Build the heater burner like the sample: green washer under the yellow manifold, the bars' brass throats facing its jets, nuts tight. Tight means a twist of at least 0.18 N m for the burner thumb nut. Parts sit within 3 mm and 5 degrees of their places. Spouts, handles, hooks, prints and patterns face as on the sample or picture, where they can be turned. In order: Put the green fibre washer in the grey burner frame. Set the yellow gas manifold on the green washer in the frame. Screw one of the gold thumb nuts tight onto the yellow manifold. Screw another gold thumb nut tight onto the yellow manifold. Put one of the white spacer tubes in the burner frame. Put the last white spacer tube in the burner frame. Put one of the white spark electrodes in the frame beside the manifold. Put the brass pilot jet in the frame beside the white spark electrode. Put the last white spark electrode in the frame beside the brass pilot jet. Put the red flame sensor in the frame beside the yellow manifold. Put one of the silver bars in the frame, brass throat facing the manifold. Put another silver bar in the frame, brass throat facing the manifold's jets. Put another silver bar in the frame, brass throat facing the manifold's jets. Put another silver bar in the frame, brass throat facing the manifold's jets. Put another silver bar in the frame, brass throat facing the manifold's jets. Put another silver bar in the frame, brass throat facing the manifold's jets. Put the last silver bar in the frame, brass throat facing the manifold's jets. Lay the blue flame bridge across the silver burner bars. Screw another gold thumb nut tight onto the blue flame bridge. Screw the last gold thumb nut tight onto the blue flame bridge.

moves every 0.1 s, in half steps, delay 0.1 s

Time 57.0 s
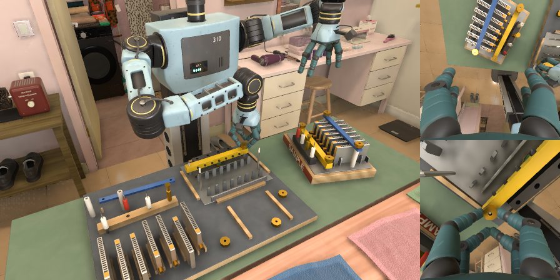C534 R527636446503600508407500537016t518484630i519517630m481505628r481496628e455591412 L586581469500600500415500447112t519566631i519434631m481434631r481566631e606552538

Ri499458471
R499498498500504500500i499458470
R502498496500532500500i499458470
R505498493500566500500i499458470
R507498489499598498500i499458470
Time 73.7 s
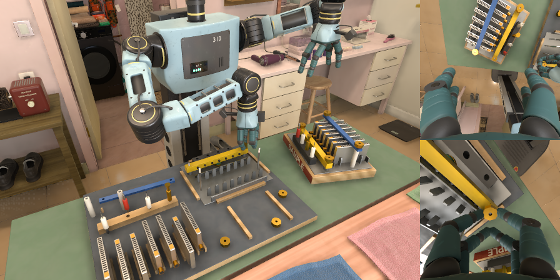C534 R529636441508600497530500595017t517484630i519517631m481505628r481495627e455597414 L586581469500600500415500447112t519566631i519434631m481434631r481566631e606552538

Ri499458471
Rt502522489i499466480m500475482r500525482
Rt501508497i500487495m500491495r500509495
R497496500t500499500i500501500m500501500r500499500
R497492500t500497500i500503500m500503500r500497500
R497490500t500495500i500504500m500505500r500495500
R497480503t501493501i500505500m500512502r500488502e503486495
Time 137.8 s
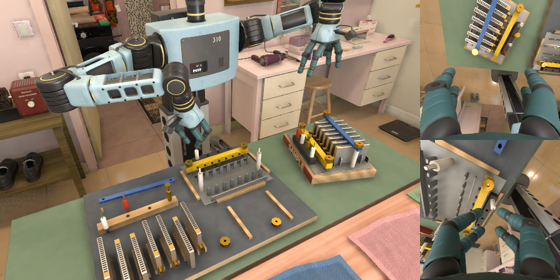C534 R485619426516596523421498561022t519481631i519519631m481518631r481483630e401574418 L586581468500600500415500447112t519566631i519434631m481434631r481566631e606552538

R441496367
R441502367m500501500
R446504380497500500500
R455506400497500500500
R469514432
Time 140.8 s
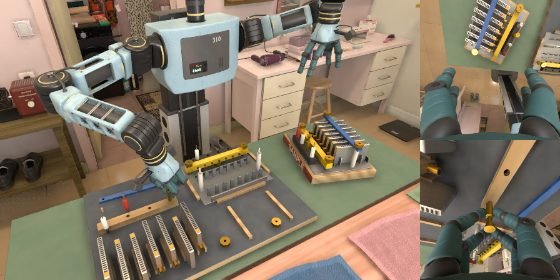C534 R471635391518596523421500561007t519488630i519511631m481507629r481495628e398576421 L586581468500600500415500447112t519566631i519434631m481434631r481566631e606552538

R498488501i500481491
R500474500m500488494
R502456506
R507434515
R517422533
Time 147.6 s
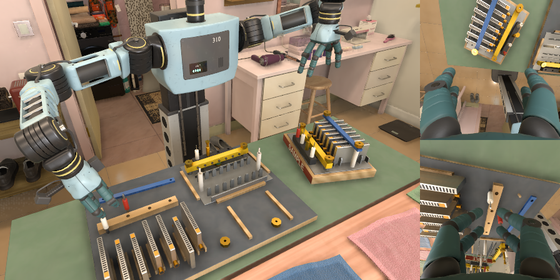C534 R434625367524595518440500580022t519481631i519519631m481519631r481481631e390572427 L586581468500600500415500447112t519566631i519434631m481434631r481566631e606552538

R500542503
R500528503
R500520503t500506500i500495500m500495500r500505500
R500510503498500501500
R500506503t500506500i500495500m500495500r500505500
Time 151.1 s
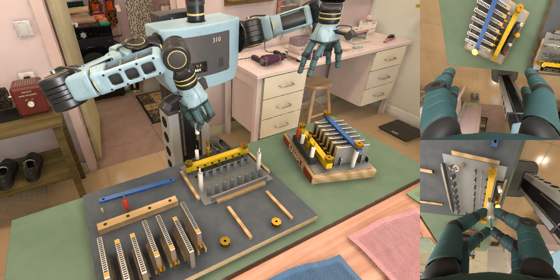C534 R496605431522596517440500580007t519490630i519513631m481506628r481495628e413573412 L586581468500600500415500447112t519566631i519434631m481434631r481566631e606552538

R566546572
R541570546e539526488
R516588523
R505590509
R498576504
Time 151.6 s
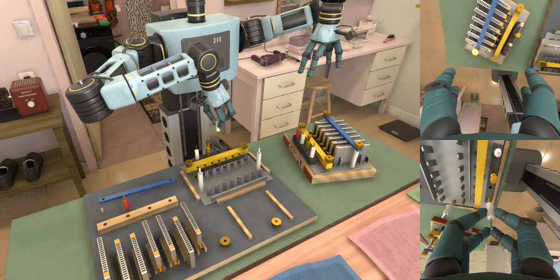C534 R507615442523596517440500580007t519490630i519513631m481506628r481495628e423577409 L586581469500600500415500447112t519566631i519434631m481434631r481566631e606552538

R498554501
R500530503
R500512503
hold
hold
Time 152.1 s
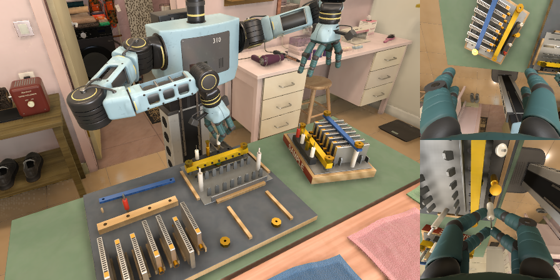C534 R507626443523596518440500580007t519490630i519513631m481506628r481495628e422582410 L586581468500600500415500447112t519566631i519434631m481434631r481566631e605552538

Ri500480490
hold
hold
R496500501
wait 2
R498498501
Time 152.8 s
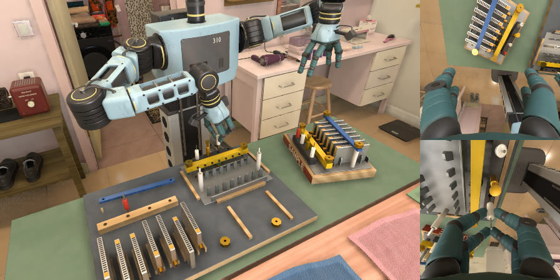C534 R507626443523596517440500580007t519490631i519512631m481506628r481495628e421582410 L586581468500600500415500447112t519566631i519434631m481434631r481566631e606552538

hold
hold
R500504500503500503500
R499510498504500505500
R499516498
R500518500
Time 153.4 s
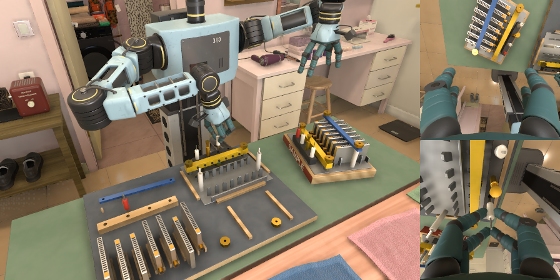C534 R507628442521596519440497580007t519490631i519512631m481506628r481495628e422583410 L586581468500600500415500447112t519566631i519434631m481434631r481566631e606552538

R498522501
R497526503498500501500
R497528503
R498528501
R498520501
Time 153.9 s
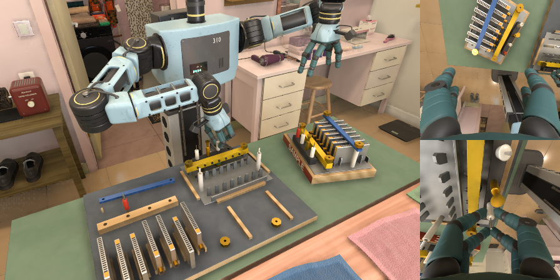C534 R507633442520596519440497580007t519489631i519512631m481506628r481495628e422585410 L586581468500600500415500447112t519566631i519434631m481434631r481566631e605552538

hold
hold
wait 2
R498500501t500506498i500490496m500494498r500506498
R498498501t500500501i500501500m500501500r500501500
R498496501t500498500i500502500m500502500r500498500
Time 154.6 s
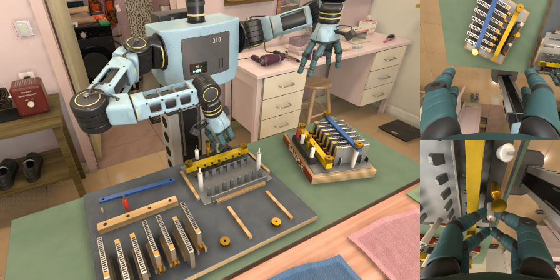C534 R507634442520596519440497580008t519489631i519513631m481507629r481494629e422585410 L586581468500600500415500447112t519566631i519434631m481434631r481566631e606552537

R498492501t500496500i500504500m500504500r500496500
R498482501t500494500i500505500m500506501r500493501
R498466501t500494500m500507502r500492502
R498442501t500497500i500502500m500507502r500493502
R493420498t500498500i500501500m500506501r500493501
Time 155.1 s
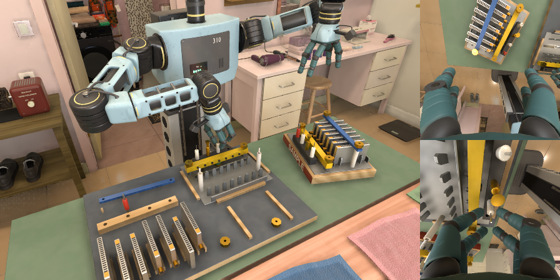C534 R507631442521596519440497580020t519482631i519518631m481513630r481487630e422584410 L586581468500600500415500447112t519566631i519434631m481434631r481566631e606552538

R475414482m500505501r500495501
R452422459
R422450432502500499500
R400478412
R387498399r500499500e378474566
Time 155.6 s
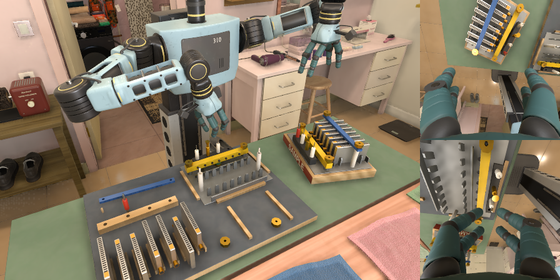C534 R498615434521596519440498580022t519481631i519519631m481519631r481481631e415577412 L586581469500600500415500447112t519566631i519434631m481434631r481566631e606552538

R383506398499500498500
R384508396
R383510398
R383508395
R383508395497500500500
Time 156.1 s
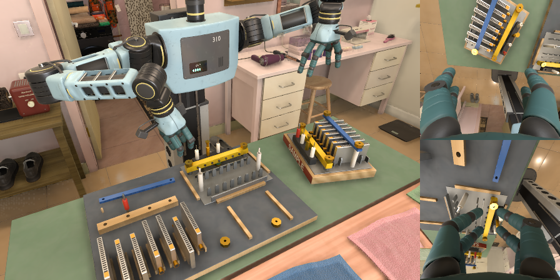C534 R472617409523595519440498580022t519481631i519519631m481519631r481481631e389571429 L586581468500600500415500447112t519566631i519434631m481434631r481566631e606552538

R383508395
R383508398
R392508405496502501500
R407510421
R435518445
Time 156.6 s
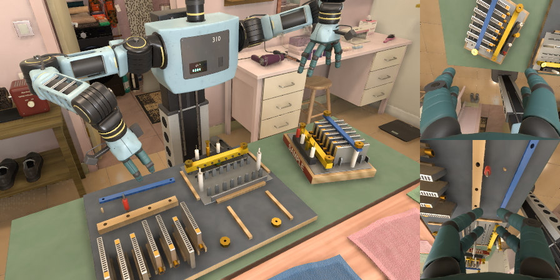C534 R449618387524595518440500580022t519481631i519519631m481519631r481481631e384568434 L586581468500600500415500447112t519566631i519434631m481434631r481566631e606552538

R461524470498500501500
R483520489
hold
hold
hold
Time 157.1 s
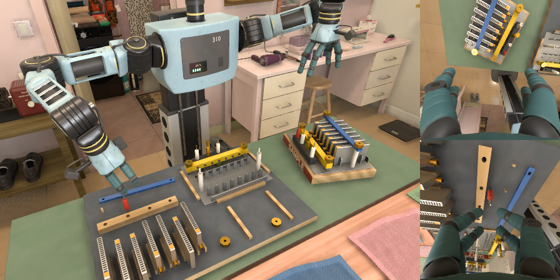C534 R444622382524596517440500580022t519481631i519519631m481519631r481481631e384569434 L586581468500600500415500447112t519566631i519434631m481434631r481566631e606552538

hold
hold
R503498503
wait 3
R500510503
R500522503
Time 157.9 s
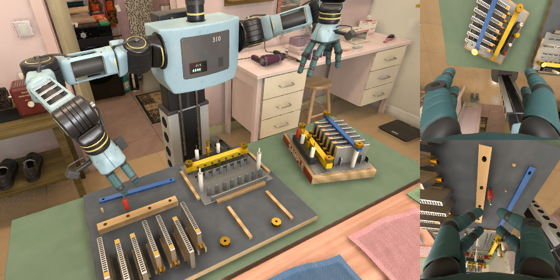C534 R444621382524596517440500580022t519481631i519519631m481519631r481481631e385569434 L586581468500600500415500447112t519566631i519434631m481434631r481566631e606552538

R500540503
R500552503
R498552504
R500542503
R500530503
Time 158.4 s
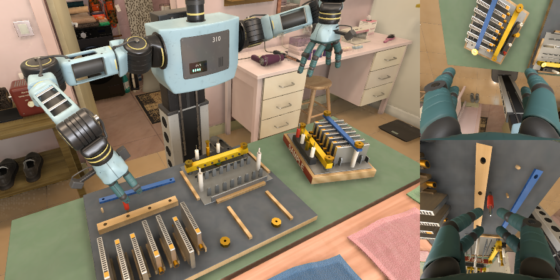C534 R444631382524596518440500580022t519481631i519519631m481519631r481481631e385570433 L586581468500600500415500447112t519566631i519434631m481434631r481566631e606552538

R500520503t500505500i500495500m500495500r500505500
R500512503
R500506503t500505500m500495500r500505500
Rt500505500i500495500m500495500r500505500
Rt500505500i500495500m500495500r500505500
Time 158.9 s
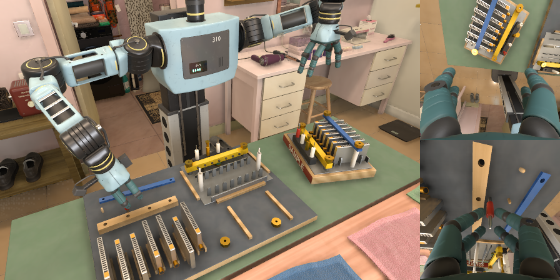C534 R444635382524596517440500580012t519486631i519514631m481514631r481485631e385570433 L586581468500600500415500447112t519566631i519434631m481434631r481566631e606552538

Rt500501500i500499500m500499500r500501500
Rt500505497i500492496m500494497r500506497
Rt500509495i500485493m500487494r500513494
Rt500512494i500481491m500483492r500517492
R501496502m500488494r500513494
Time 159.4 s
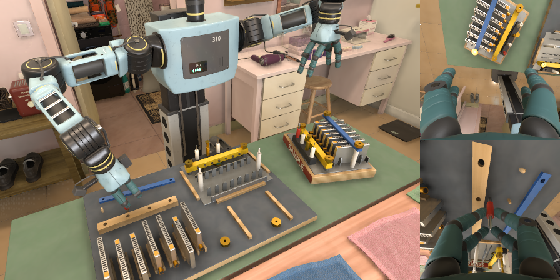C534 R444635382524596517440500580007t519489630i519512631m481506628r481494628e385570433 L586581468500600500415500447112t519566631i519434631m481434631r481566631e606552538

R500490503t500512495i500481491m500488494r500512494
R500480503
R501466504
R509444511
R520428520500498500500
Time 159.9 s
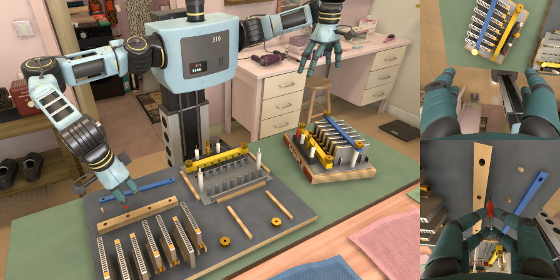C534 R444632382524596517440500580007t519489630i519512631m481505628r481494628e385570434 L586581468500600500415500447112t519566631i519434631m481434631r481566631e606552538

R545426541500496500500
R570436564500492500500
R594452583500490500500
R607464596500488500500
R613472601502488499500
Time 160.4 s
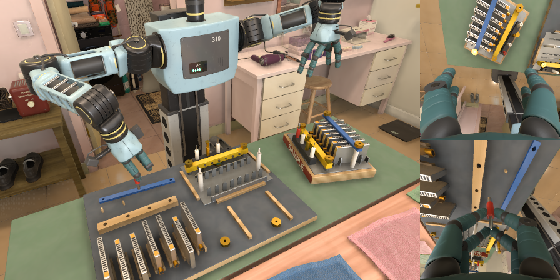C534 R457618394522596517437501578007t519489630i519512631m481505628r481494628e386569432 L586581468500600500415500447112t519566631i519434631m481434631r481566631e606552538

R616474604502488499500
R616474604502488499500e555516441
R614476605502488499500e570512434
R614474605502486499500e584512429
R614476605502488499500
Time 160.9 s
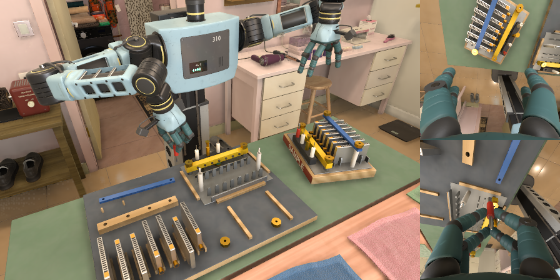C534 R481612416521596519430501572007t519489630i519512631m481505628r481494628e398573420 L586581468500600500415500447112t519566631i519434631m481434631r481566631e606552538

R616474604502488499500
R616476604502488499500
R612482602502488499500
R605494597502488499500
R583524577
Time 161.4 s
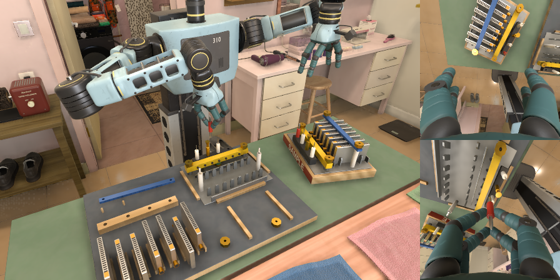C534 R503608437518596521425500566007t519489630i519512631m481505628r481494628e421574409 L586581468500600500415500447112t519566631i519434631m481434631r481566631e606552537

R556554555503494497500
R527580529
R509588514
R501576504
R498554501499500498500
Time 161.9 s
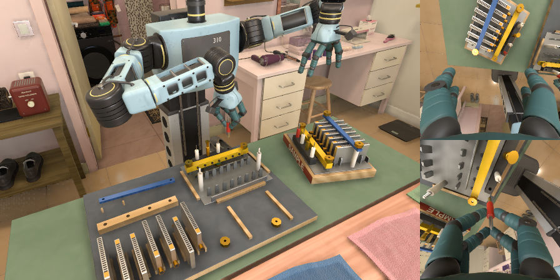C534 R515621448518596523422500562007t519489630i519512631m481505628r481494628e435581408 L586581468500600500415500447112t519566631i519434631m481434631r481566631e606552538

R498530501
hold
Rt500511496i500480490
hold
hold
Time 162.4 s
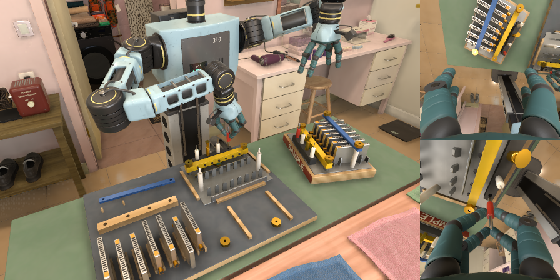C534 R515626448518596523422500562007t519489630i519512630m481505628r481494628e434583408 L586581469500600500415500447112t519566631i519434631m481434631r481566631e606552538

hold
hold
R497500500
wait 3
R497506503
R497512503
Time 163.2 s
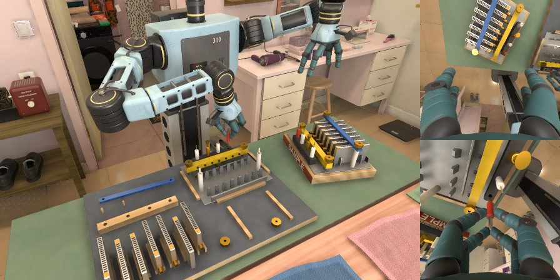C534 R515626448518596523422500562007t519489631i519512630m481505628r481494628e434583408 L586581468500600500415500447112t519566631i519434631m481434631r481566631e606552538

R498516501
R498516501
R498520501
R498526501
R498528501
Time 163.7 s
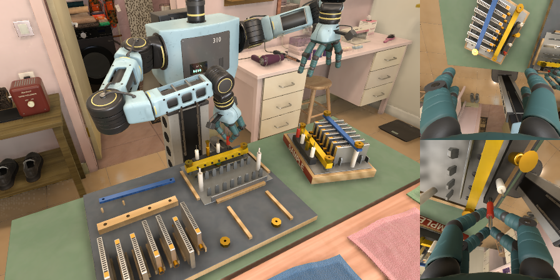C534 R515631448518596523422500562007t519489631i519512630m481505628r481494628e433585409 L586581468500600500415500447112t519566631i519434631m481434631r481566631e606552538

R497526500
R497518500
Re500496500
hold
hold
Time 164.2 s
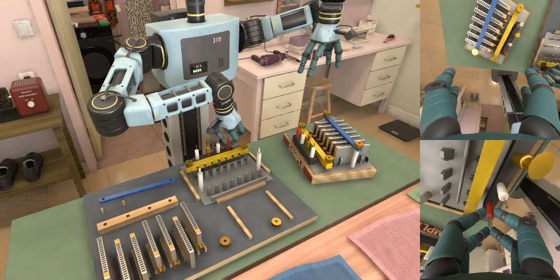C534 R515634448518596523422500562007t519489631i519512630m481505628r481494628e433586409 L586581469500600500415500447112t519566631i519434631m481434631r481566631e606552538

hold
R498498501t500509497i500486494m500491496r500509496
Rt500503499i500495498m500497499r500503499
R498494501t500499500i500501500m500501500r500499500
R498490501t500497500i500503500m500503500r500497500
R497480503t500495500i500505500m500505500r500495500
R497468503t500494500i500506500m500508501r500493501
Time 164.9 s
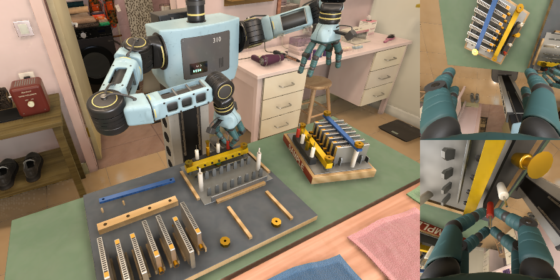C534 R515634448518596523422500562011t519487631i519514631m481507629r481492629e433585409 L586581468500600500415500447112t519566631i519434631m481434631r481566631e606552538

R497444500t500496500i500503500m500508502r500492502
R495422491502502499500t500495500i500504500m500510502r500490502
R486416465503506497500t500484500i500515500m500520501r500480501
R475426433503510495500t500473500i500527500m500530501r500471501
R462452399504516492500t500466500i500535500m500537500r500463500
